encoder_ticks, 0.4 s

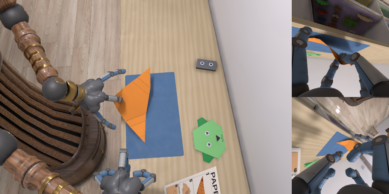R joints 52 17 -20 82 49 -115 -106, 559 -391 133, 4 71 -70, 4 70 71, 15, tips 0 0 179, 34 0 132, 0 34 132, -34 0 132. L joints -62 2 4 95 -41 -87 34, 510 -99 92, 63 23 -74, -75 44 -50, 0, tips 0 7 178, 115 0 177, 0 -8 179, -116 0 177. Torso joints 559. Base. Camera 677 -626 1077, -5 47 -88, 100 -2 -6
2639,2241,1820,2978,2610,736,844,15,0,0,179,34,0,132,0,34,132,-34,0,132,1343,2073,2093,3131,1580,1055,2439,0,0,7,178,115,0,177,0,-8,179,-116,0,177,559,0,0,2048

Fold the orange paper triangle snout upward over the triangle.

2639,2241,1820,2977,2610,736,844,15,0,0,179,35,0,132,0,34,132,-34,0,132,1374,2008,2110,3202,1688,1171,2671,0,0,-5,171,115,0,177,0,10,167,-115,0,177,559,0,0,2048
